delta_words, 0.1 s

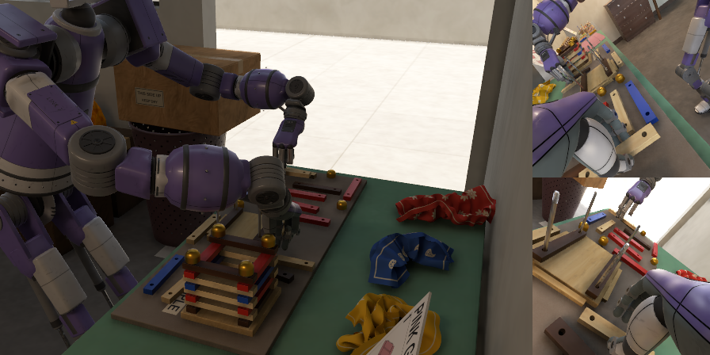R 26 588 1004, 0 100 0, 37 0 93, 27, tips 15 26 124, 23 68 126, 7 68 126, -10 40 66. L 47 585 1431, 0 100 0, 35 0 94, 15, tips 16 -32 124, 23 -62 125, 6 -62 125, -10 -40 64. Base. Camera 634, 0 39 92, 100 -1 0

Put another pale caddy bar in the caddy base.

R right 0t500500500i500499500m500500500r500500500 L left 7 up 48 near 24 tipaway 0 close 15t502482494i499510497m500510496r500500497 B500500500
